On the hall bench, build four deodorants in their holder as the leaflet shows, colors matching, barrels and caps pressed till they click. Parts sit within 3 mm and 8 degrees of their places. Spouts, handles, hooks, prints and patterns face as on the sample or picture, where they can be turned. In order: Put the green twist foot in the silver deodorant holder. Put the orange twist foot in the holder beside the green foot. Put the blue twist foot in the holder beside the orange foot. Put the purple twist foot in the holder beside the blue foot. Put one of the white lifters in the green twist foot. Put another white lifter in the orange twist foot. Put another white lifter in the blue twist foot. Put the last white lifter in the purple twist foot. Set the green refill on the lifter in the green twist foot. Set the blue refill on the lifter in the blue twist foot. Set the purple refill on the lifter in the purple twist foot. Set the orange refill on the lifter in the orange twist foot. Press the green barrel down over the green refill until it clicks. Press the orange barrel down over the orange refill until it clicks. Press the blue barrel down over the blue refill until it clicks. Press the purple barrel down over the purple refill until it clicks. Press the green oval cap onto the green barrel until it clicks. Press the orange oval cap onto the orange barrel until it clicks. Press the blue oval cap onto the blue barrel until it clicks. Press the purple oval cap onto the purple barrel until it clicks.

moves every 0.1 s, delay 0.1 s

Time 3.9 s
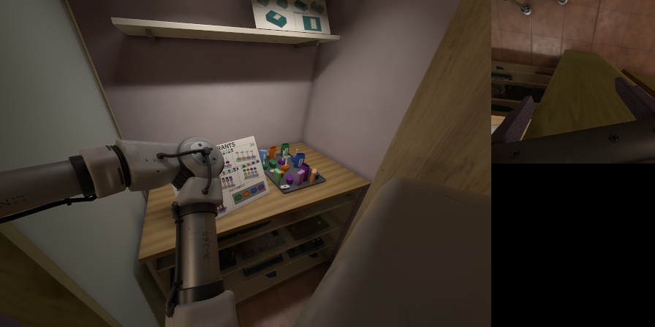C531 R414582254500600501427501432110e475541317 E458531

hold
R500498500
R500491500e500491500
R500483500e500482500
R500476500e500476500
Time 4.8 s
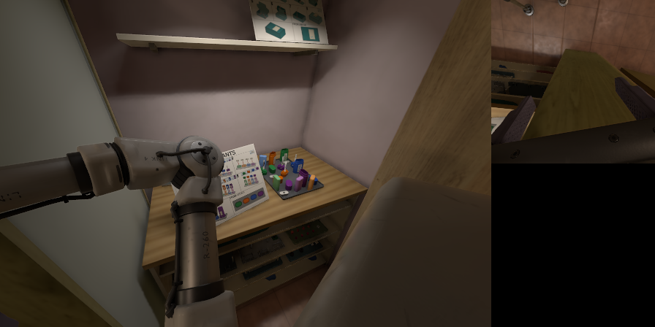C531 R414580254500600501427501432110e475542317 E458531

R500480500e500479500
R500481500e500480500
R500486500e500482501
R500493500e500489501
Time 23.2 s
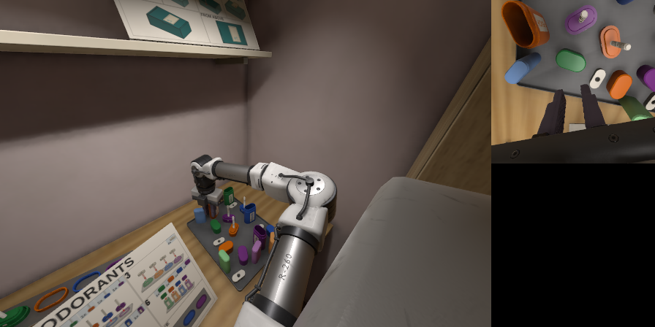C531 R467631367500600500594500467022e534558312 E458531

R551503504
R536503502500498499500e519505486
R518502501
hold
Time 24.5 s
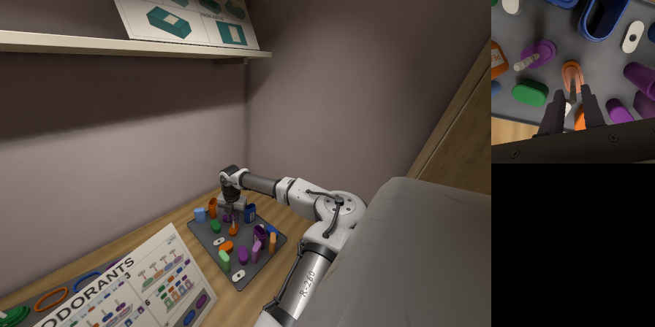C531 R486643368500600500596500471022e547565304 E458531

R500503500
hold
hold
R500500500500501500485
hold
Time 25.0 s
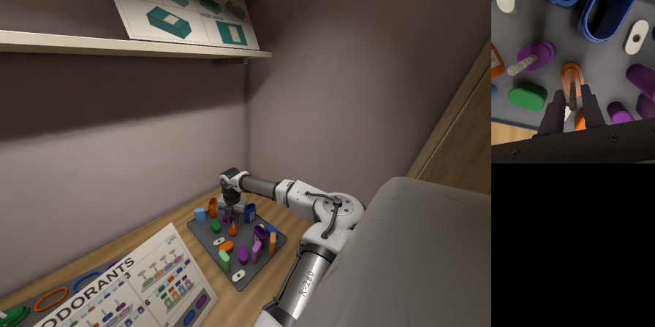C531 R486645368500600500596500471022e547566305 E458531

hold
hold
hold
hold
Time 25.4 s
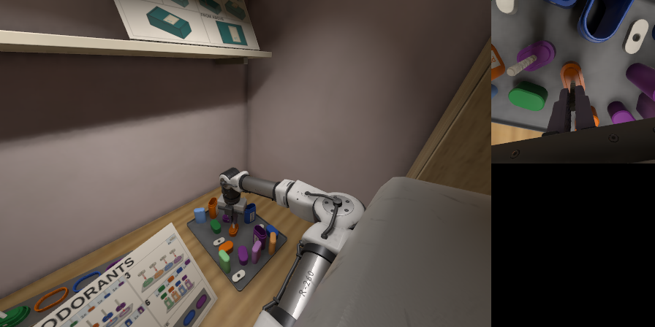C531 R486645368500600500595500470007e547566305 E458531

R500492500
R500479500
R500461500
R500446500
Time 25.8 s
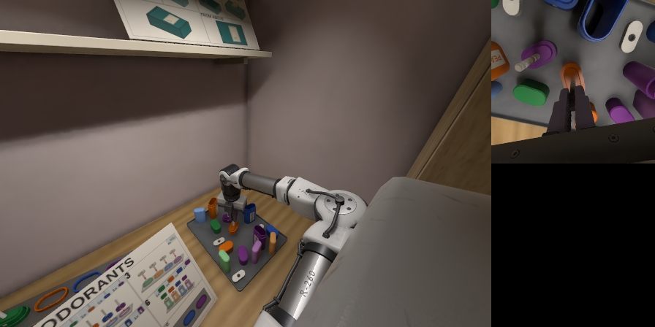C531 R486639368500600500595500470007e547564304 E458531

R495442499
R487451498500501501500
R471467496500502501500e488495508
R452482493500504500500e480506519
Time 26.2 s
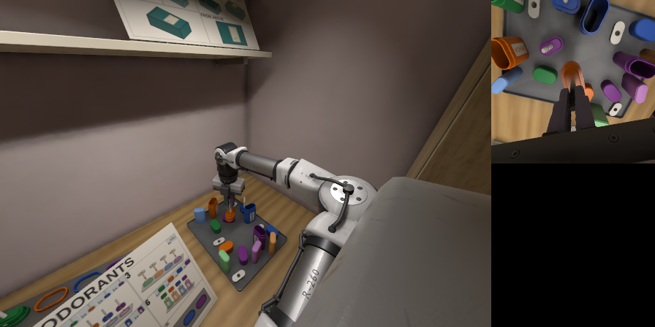C531 R483618368500600500595500469007e545553302 E458531

R439494490500506500500
R433498487500507500500
R432500485500507500500
R433500483500508500500
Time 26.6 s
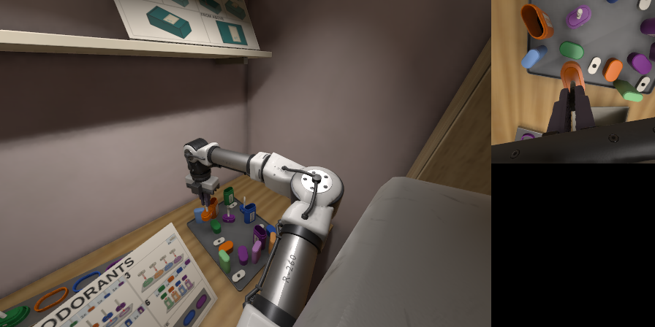C531 R458615363500600500592500461007e534554310 E458531

R434500482500509500500
R434500480500509500500
R434500477500509501500e454511519
R435500475500510501500e454514517
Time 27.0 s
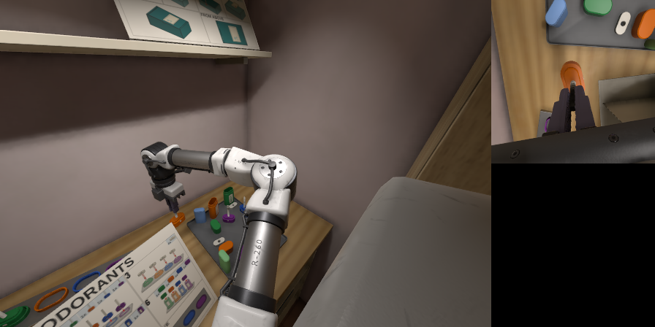C531 R430615355501600500587499450007e515551319 E458531

R437501474500510501500
R438500472500510500500
R439499469500510500500
R439499467500510501500
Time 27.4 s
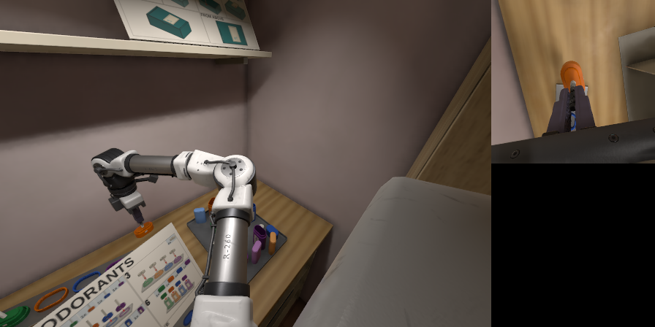C531 R404615344501600500578499438007e494554324 E458531

R440500466500510501500
R442500464500510500500
R443500462500509500500
R444500460500508501500
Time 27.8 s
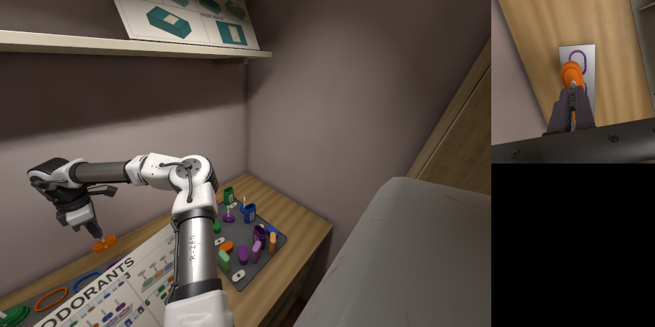C531 R379615330501600500569500427007e471554322 E458531

R445500458500507501500
R447500457500507501500
R452504460500506500500
R461512466500505500500
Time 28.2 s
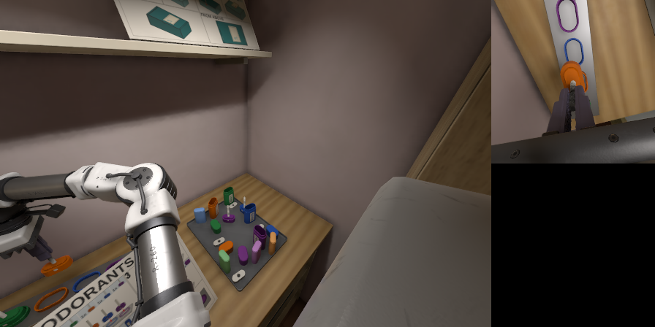C531 R357615312500600500561500420007e449554315 E458531

R474525477
R488541490500501501500
R497546499
R500542501
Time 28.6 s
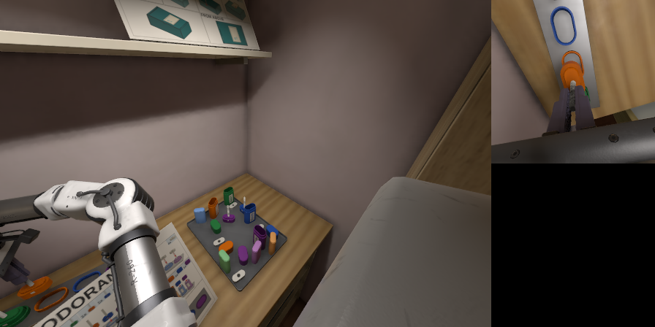C531 R347628304500600500558500418007e437560309 E458531

R500527500
R500512499
R501502500
hold
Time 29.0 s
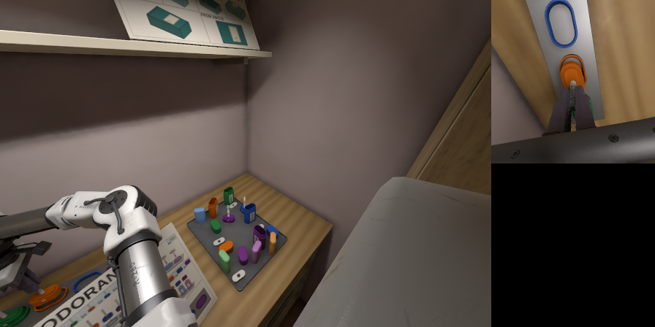C531 R347637304500600500558500418007e436566311 E458531

hold
hold
R500503499500501500500
R501507499
R501510500
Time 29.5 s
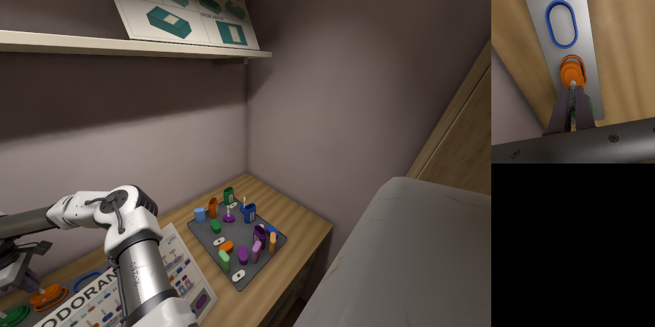C531 R347638304500600500557500418007e436566311 E458531

R500510501
R500509500
R500508500
R500505500
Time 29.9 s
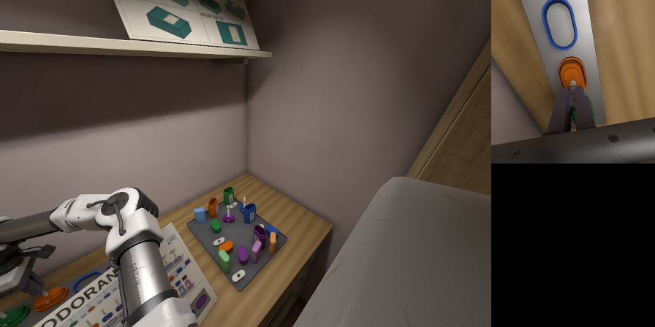C531 R348642304500600500557500418007e436568311 E458531

R500502500
hold
hold
R500502500500500500515
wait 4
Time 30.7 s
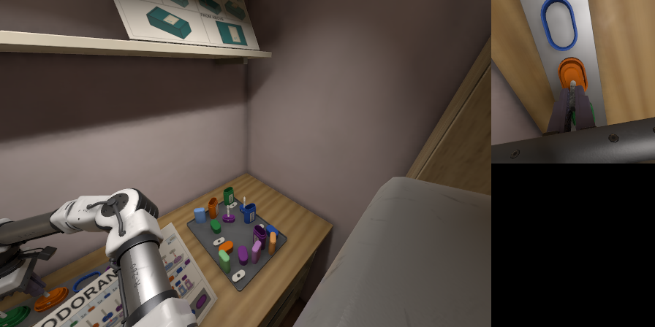C531 R347643304500600500557500418007e436569311 E458531

hold
R500492500
R500480500
R504472502
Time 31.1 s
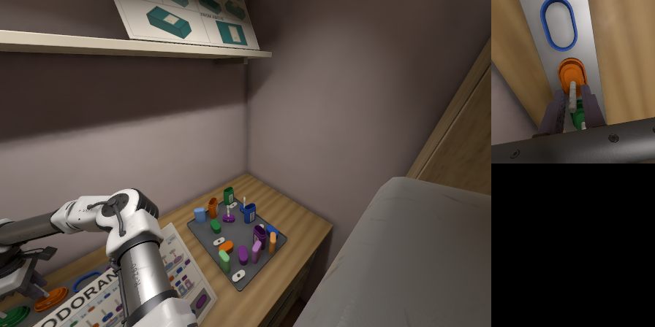C531 R348642304500600500557500418022e436568311 E458531

R512472507500498500500
R526478516500495500500
R542488527500491500500
R552496534500488499500
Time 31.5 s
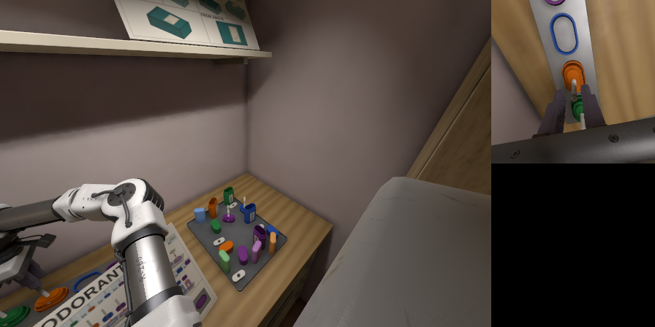C531 R353632307500600500560500420022e442562313 E458531

R556499536500485499500
R556500536500484500500
R557501536500483500500
R556500535500481499500
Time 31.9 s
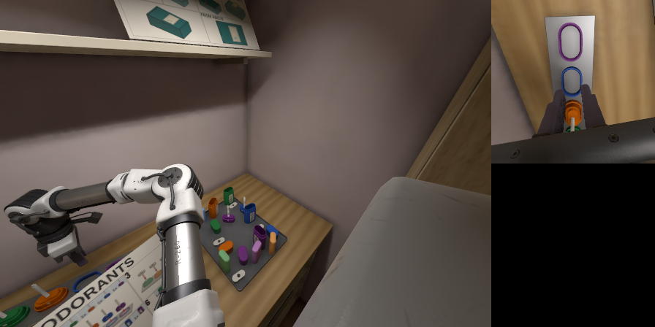C531 R375631322500600500574501433022e465559322 E458531

R556500535500480499500
R556500536500479499500
R557500536500478499500
R557500536500478500500
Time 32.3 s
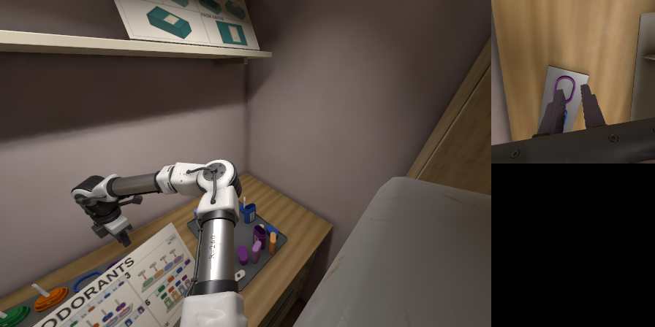C531 R399631336500600500590500457022e487558325 E458531

R556500536500478500500
R556501535500477499500
R556500535500477499500
R557500536500477499500
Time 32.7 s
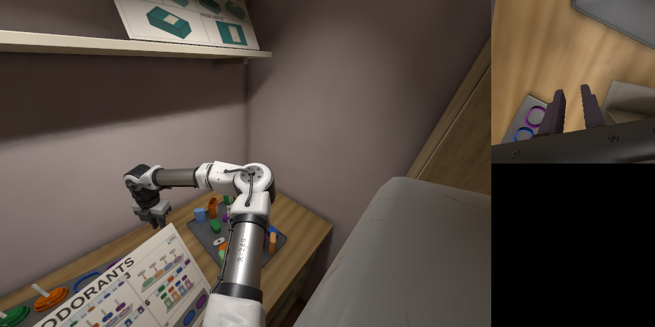C531 R422631351500600500599500488022e507560324 E458531

R557500536500477500500
R557500535500478500500
R556500535500479500500
R556500536501479499500
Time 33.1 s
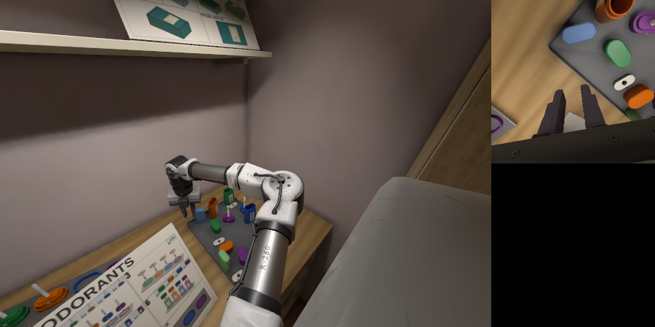C531 R446630366500600500598501520022e522563319 E458531

R556501536501480499500
R557501535500482499500
R557501535500483500500
R556502535500484500500
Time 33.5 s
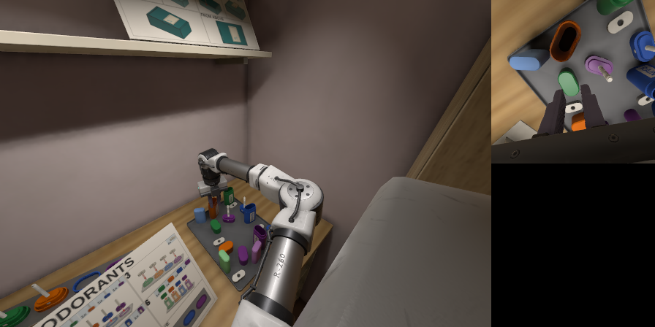C531 R469631381500600500588500547022e531566316 E458531

R555503534501486500500
R549504530501490499500
R538503523500494499500
R522502515500496499500
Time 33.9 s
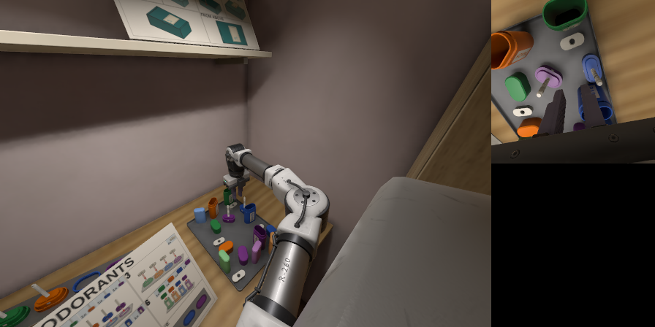C531 R492632395500600500578500563022e534570315 E458531

R509501507
hold
hold
hold
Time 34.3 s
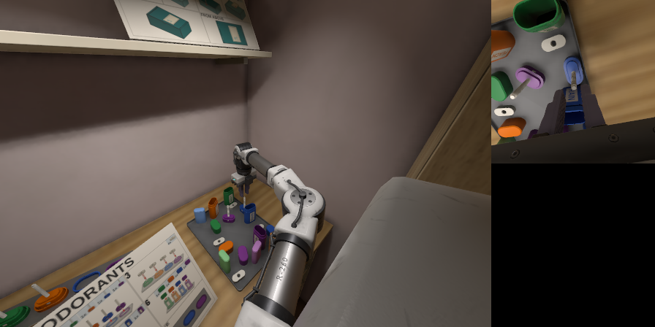C531 R498632399500600500576500565022e533571316 E458531

R500508500
R501517500
R501524500
R501525500
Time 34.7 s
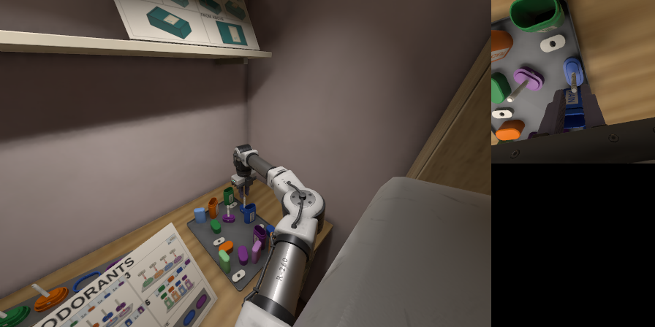C531 R498636399500600500576500565022e533572316 E458531

R500521499
R500515500
R500508500
hold
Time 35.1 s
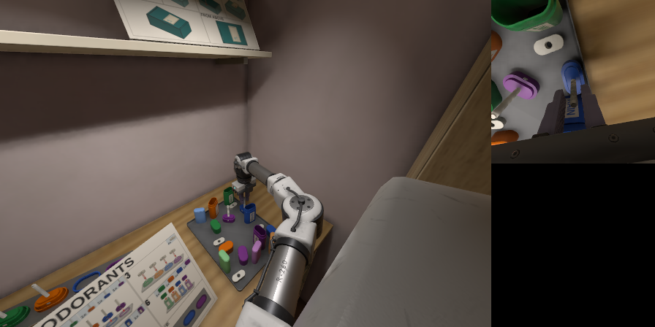C531 R498644398500600500576500565022e533577316 E458531

hold
hold
R500500500500500500485
hold
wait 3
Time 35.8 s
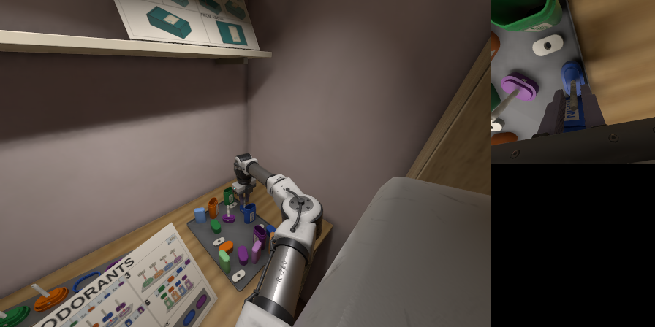C531 R498645398500600500576500565022e533577316 E458531

hold
R500492500
R500479500
R500463500500500500497
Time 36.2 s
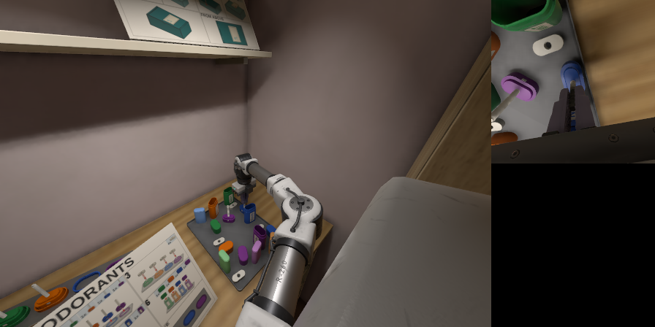C531 R498644398500600500576500565007e533576316 E458531

R500449500
R495446497500499501500
R488455492500497501500
R474471484500494500500
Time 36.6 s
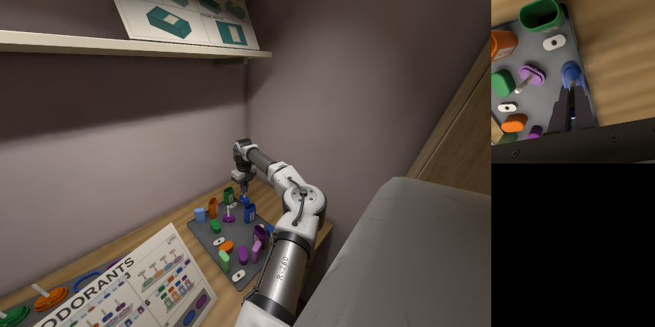C531 R497625398500600500575500566007e532567315 E458531

R458485475500491500500
R447495468500487500500
R443499465500485500500e496499502
R442500465500483500500
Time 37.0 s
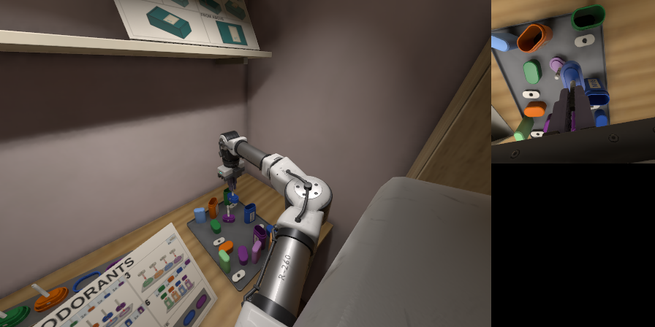C531 R482617389500600500566500575007e532562314 E458531

R442501465499482500500
R441500465499481500500
R442500464500480500500
R442500464500479501500
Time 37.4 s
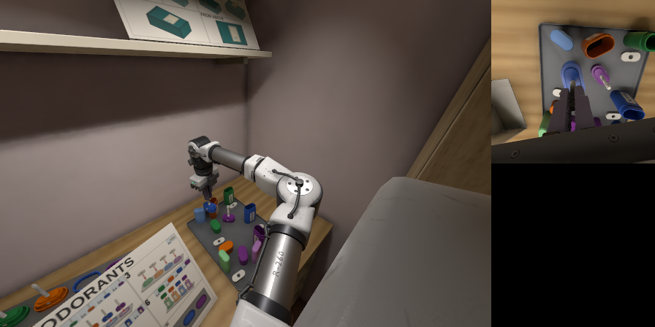C531 R458617374501600500545500589007e527561317 E458531

R442500464499478501500
R442500465499478500500
R442500465500478500500
R442500464500478500500
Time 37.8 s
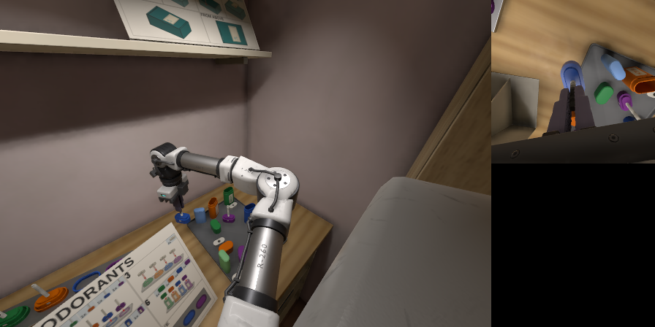C531 R434617359500600500515500599007e515561321 E458531

R443500464500479500500
R443500464500479500500
R442500465500479501500
R442500465500480501500
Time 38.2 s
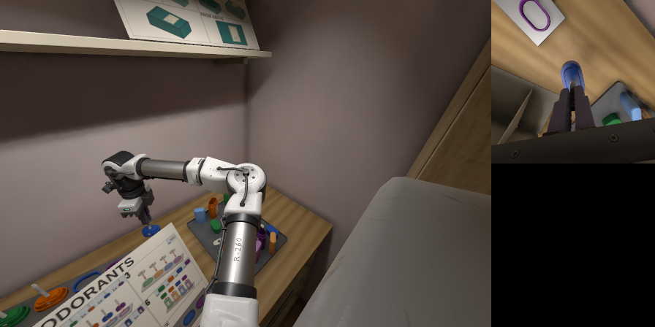C531 R410617344501600500484500599007e498561325 E458531

R443500465500482500500
R443500464500483500500
R442500464500484500500
R446503467500487501500
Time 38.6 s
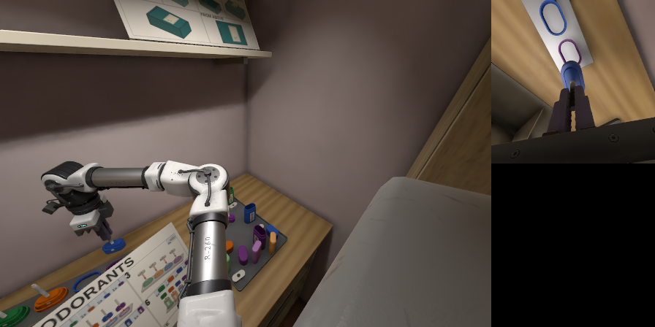C531 R386617329501600500458500591007e475561325 E458531

R454509471500490501500
R468521480500493500500
R483536490500496500500
R495542497
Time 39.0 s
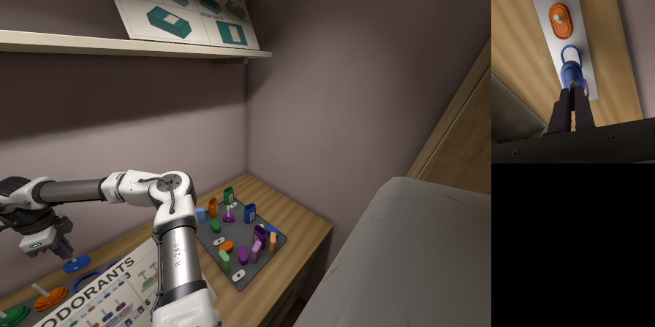C531 R367621318501600500444500583007e456565321 E458531

R500539500
R501526501
R500512500
hold
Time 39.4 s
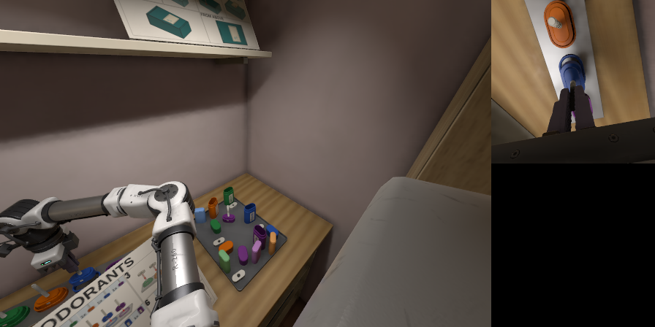C531 R365637317500600500443500582007e455572322 E458531

hold
R500500500500499500500
hold
hold
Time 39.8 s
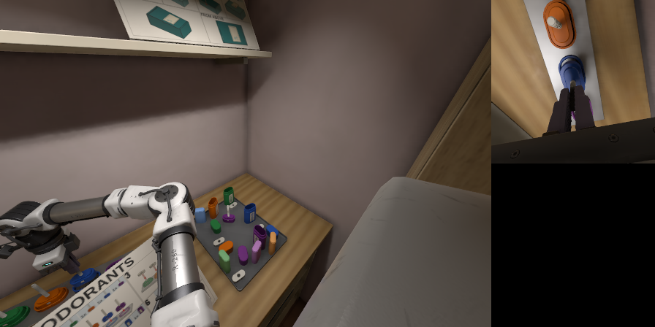C531 R365637317500600500443500582007e455572322 E458531

R501503500
R501506500
R500509500
R500510499
